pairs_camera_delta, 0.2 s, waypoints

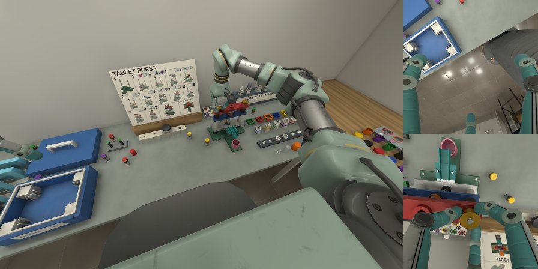R 83 -139 697, 0 63 78, -99 -8 6, 31, tips 0 -24 147, 23 1 145, -14 19 146. L -408 60 246, 0 63 78, 95 -24 20, 142, tips 0 82 147, 71 -41 147, -71 -41 147. Base. Camera 681, 0 -63 -78

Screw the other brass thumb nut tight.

R: position x=+0 y=-6 z=-9 rotation rx=+0.0 ry=-0.1 rz=-0.1 grip=+2 thumb thumb_x=+0 thumb_y=-2 thumb_z=+0 index index_x=+1 index_y=+2 index_z=+0 middle middle_x=-3 middle_y=+1 middle_z=+0 | L: position x=+0 y=+0 z=+0 | base forward=+0 left=+0 turn_left=+0.0
